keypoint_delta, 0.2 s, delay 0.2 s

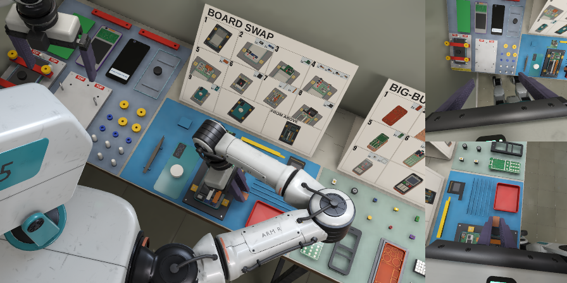R 155 1132 391, 38 91 -18, -42 0 -91, 19. L -274 863 578, 0 100 0, 98 0 -20, 128. Base. Camera 2031, 6 90 43, 100 -7 0

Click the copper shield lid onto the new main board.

R480497565499500496503500504 L500501500
